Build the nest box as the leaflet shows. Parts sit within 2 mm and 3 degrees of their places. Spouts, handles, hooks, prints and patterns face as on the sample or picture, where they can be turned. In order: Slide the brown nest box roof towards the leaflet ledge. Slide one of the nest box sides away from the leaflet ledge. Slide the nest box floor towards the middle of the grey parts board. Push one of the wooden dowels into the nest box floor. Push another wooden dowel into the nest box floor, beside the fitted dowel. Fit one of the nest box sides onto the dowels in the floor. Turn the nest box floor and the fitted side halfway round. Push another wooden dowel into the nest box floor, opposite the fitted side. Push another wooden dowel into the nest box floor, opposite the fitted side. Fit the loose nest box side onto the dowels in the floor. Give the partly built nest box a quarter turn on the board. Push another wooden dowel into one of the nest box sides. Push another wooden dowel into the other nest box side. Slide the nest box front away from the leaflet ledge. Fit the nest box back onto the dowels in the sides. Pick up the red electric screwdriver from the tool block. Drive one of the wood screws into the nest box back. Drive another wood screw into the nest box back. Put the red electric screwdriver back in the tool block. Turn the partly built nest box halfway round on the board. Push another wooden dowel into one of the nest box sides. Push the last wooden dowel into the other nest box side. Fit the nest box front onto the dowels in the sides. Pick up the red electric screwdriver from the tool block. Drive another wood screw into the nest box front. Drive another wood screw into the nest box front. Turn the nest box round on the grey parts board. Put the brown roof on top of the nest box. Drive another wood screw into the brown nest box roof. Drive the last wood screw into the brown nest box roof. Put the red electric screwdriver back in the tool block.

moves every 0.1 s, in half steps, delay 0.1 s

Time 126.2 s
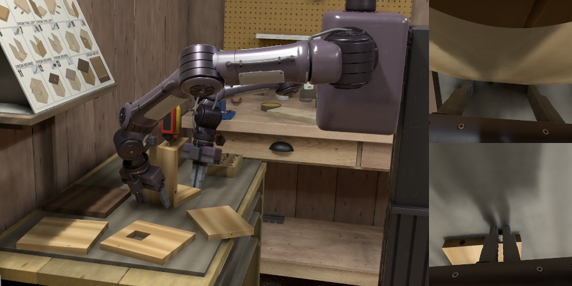C514 R492640658485596475586500448006e564565715 L465640628525588541586500448080e498537554

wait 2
L515498516
R493500483 L513496512
R495500488 L509498505
R498500493 L504498501
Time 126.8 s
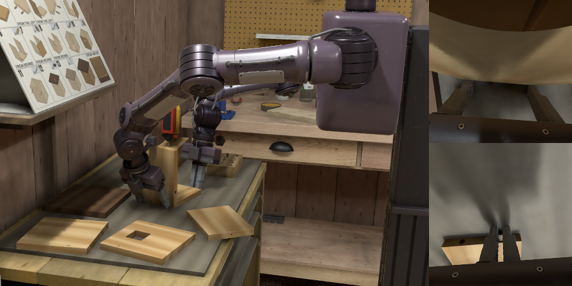C514 R492640658485596475586500448006e564565715 L465640627525588541586500448080e498537554

R500500494 L501498496
R501500496499500501516 L500498494
hold
L501498496
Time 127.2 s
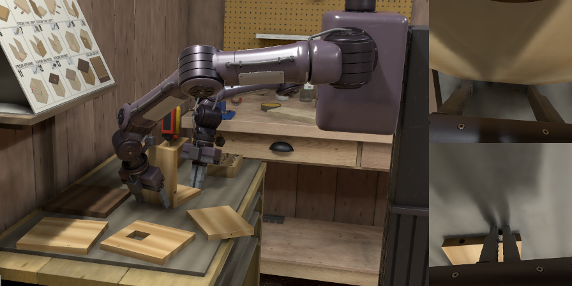C514 R492640657484595473586500448006e565565716 L465640627526587542586500448080e498538553

hold
hold
R503498500
R501496501 L503498497
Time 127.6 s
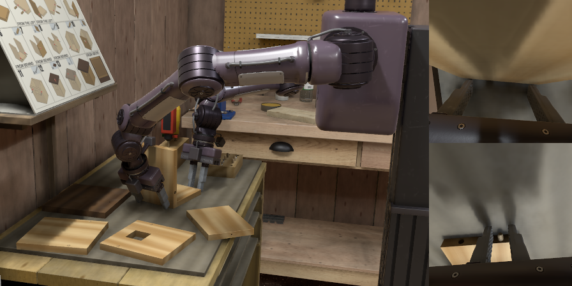C514 R492640657484595473586500448022e565566716 L465640627526587543586500448080e498538553

R504492504 L500494492
R508486510501498501500 L497490489
R510478519504494504500 L498492490
R508474526509488508500 L503498494500498500500
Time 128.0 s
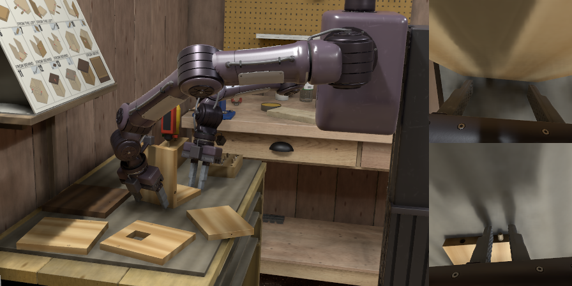C514 R493639658484595474586500449022e566565717 L464639626526587543586500448080e498537552

R503474530518478513500 L506504503
R499474531525470517500 L507506507
R497474533528466520500
R496474531529464521500
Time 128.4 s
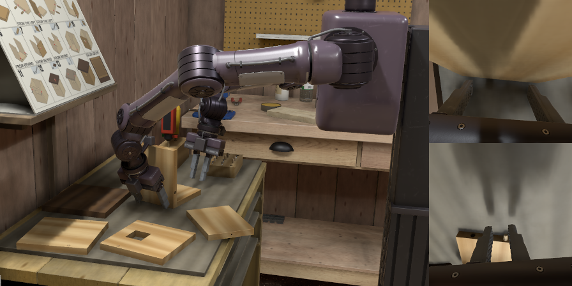C514 R493634665479596483592514464022e568561720 L464639626526587543586500449080e498538552

R497476530531464520500
R500476527531462520500
R501476525531462520500 L503500497
R504476525532464518500
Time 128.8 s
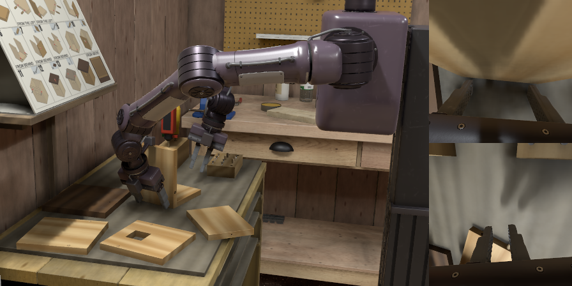C514 R492628672467594497594533496022e571557723 L464640626526587543586500449080e498538552

R508476524532464518500
R510478522531462517500 L501498499
R514480521531462517500
R517480520531464520500
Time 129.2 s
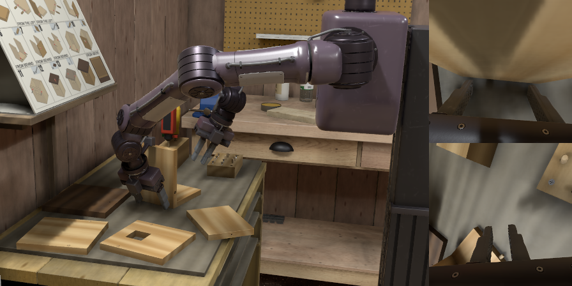C514 R494624678454588507585542531022e578553727 L464640626526587543586500449080e498538552

R524484521531464520500
R527488521531464520500
R527492524529464521500
R527494527530468524500
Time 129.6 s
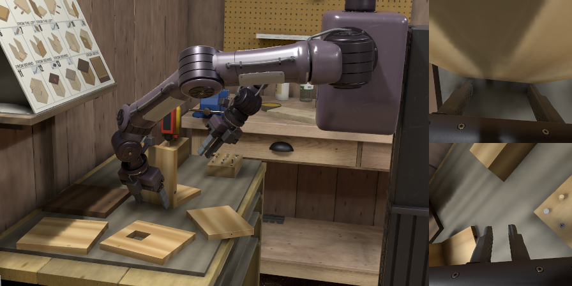C514 R498620683439578512566542562022e592546731 L464640626526587543586500449080e498538552

R529496531530470524500
R530498532530472524500
R533498535531472525500
R540496536533472527500
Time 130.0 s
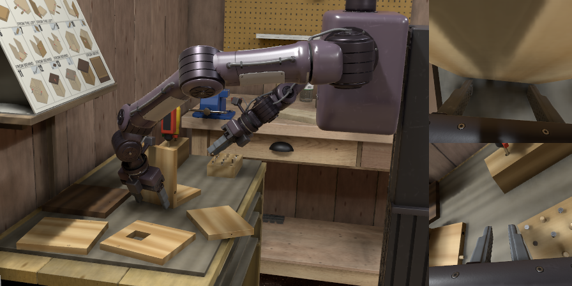C514 R504620690424564512543535583022e606539732 L465640626526587543586500449080e498538552

R547494534536472529500
R554492530538474529500
R555494523535478526500
R549500517531480525500
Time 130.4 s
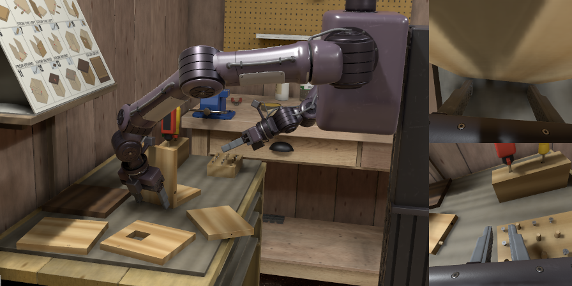C514 R515619698411545509519517597022e612536732 L465640626526587543586500449080e498538552

R536506511524486519500
R520510505515492511500
R506508500506496505500
hold
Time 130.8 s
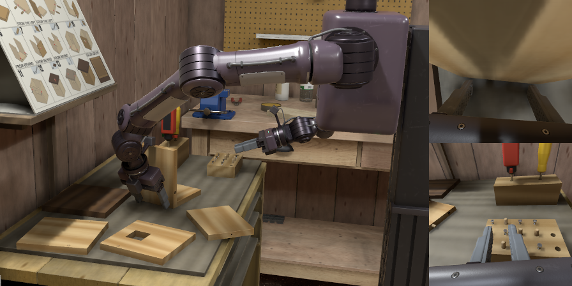C514 R523621701405532506507501600022e612538732 L465640627526587543586500449080e498538552

R501500496
hold
hold
R499504499
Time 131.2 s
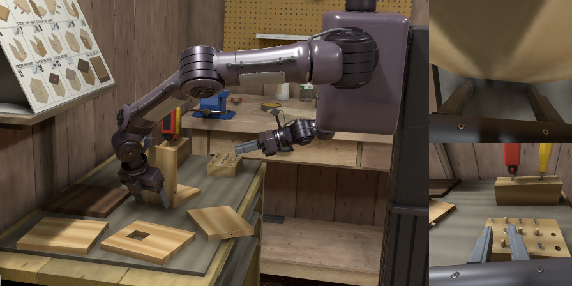C514 R523621701405531506506500600022e612539732 L465640626526587543586500449080e498538552

R494510500
R492514500500502500500
R492518500
R494520497
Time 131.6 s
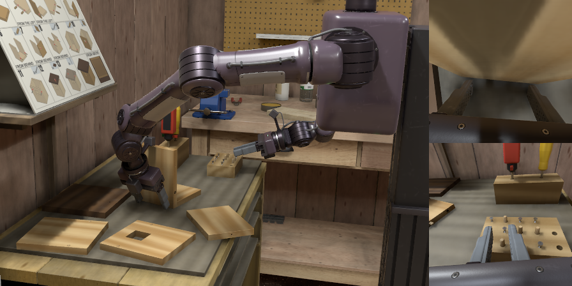C514 R522624701405531507507500600022e611541732 L464640626526587543586500449080e498538552

R499518499
R500512497
R501508499501500501478
hold
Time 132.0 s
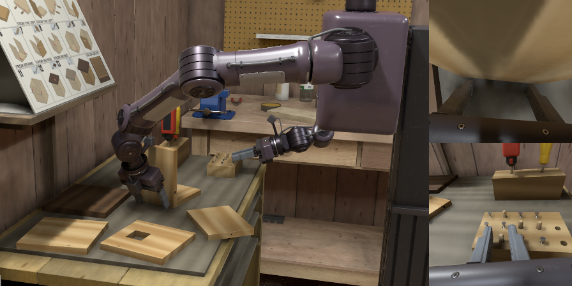C514 R520628701405531507507500600022e609546731 L465640626526587543586500449080e498538552

R503500497500500500500
hold
hold
hold
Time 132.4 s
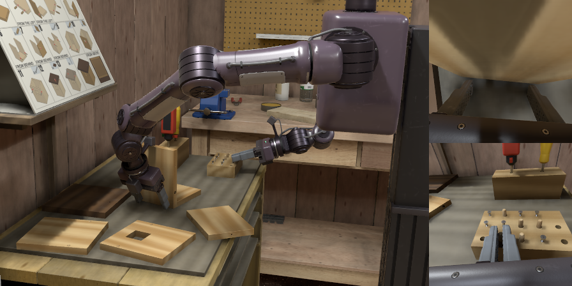C514 R521628701405531507507500600006e609546731 L464640626526587543586500449080e498538552

hold
R501492499
R501486499
R501474499
R500466497
R498466496496502499500
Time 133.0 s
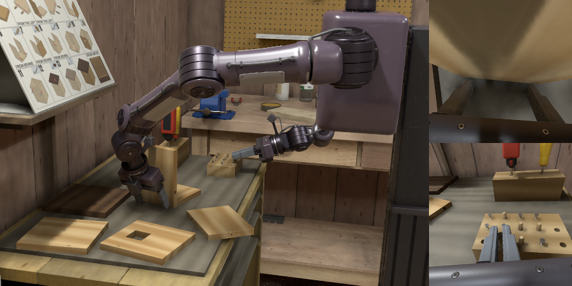C514 R521626702405531507507500600006e610543731 L464640627526587543586500449080e498538552

R495470493490504493500
R488478489480506490500
R479488487470510486500
R477496484462514482500
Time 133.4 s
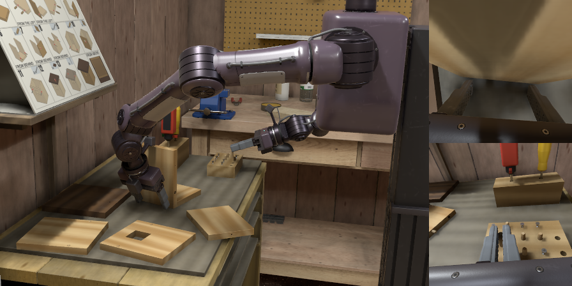C514 R519620700407535507510508599006e612537732 L465640626526587543586500449080e498538552

R477500484459518480500
R476500481458520478500
R476500479459520477500
R478502477461522478500
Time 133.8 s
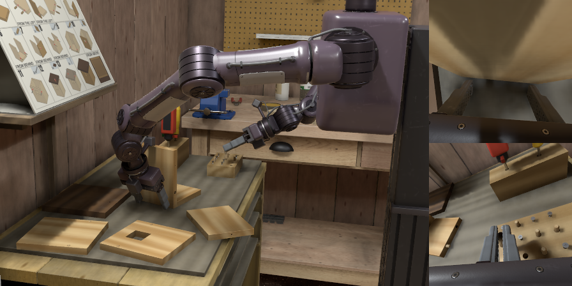C514 R513619697414550505526535590006e614533732 L464640626526587543586500449080e498538552

R479502476461524478500
R482502475461524478500
R482504475462526479500
R482504475462528479500
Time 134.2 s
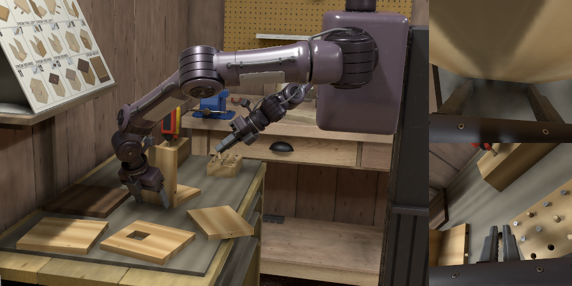C514 R508620693424565502548553570006e612533732 L464640626526587543586500449080e498538552

R482504475463528478500
R482506475465528476500
R483506474465530476500e445522502
R485508475466532475500e441522500
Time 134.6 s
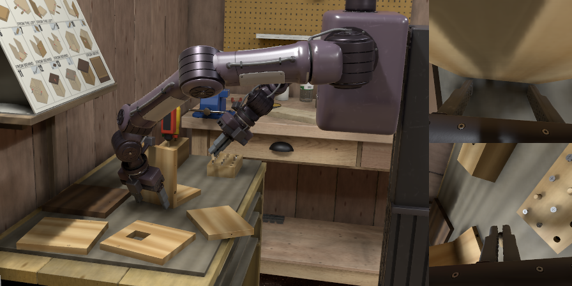C514 R503621687437578496571559538006e602539733 L464640626526587543586500449080e498538552

R482508475468532476500
R486510474469532475500
R485508475470532473500
R485510475472532472500
